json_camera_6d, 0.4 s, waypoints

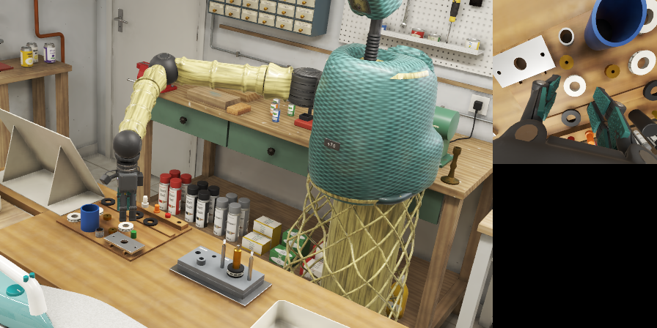R -382 150 2030, -9 91 40, -27 -41 87, 60. Camera 1042, 9 -91 -39
{"arm": {"position": [-0.382, 0.150, 2.030], "rotation": [-0.958, 0.031, -0.286, -0.273, -0.411, 0.870], "gripper": 0.060}}

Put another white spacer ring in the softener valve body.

{"arm": {"position": [-0.386, 0.189, 2.047], "rotation": [-0.957, 0.026, -0.289, -0.274, -0.408, 0.871], "gripper": 0.060}}
